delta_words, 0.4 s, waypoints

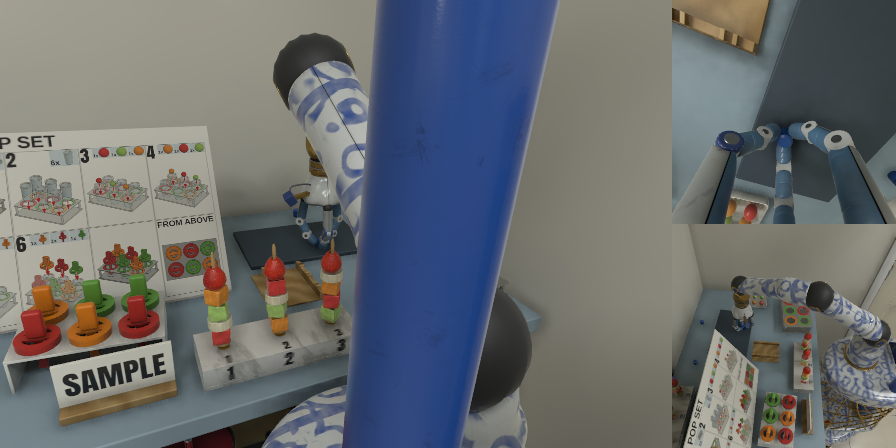R -10 412 867, 0 100 0, -28 0 96, 13, tips 0 -13 147, 13 7 146, -13 8 146. Base. Camera 438, 2 40 92, 100 -5 0

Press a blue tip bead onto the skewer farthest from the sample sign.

R left 1 up 17 near 1 close 13t500504498i495497497m506496497
